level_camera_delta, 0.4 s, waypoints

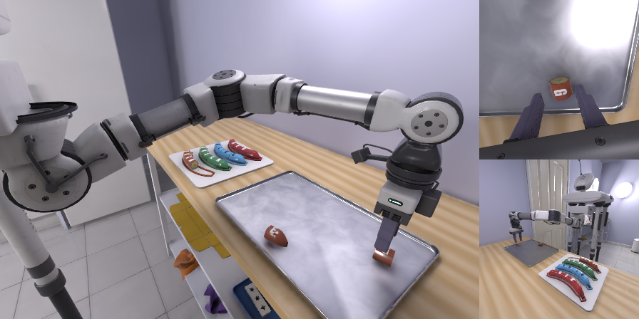R 267 313 317, -1 100 1, 71 0 70, 44. Base. Camera 379, -1 43 90, 100 2 0

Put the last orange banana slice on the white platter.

R504502497500500499500 B500500500
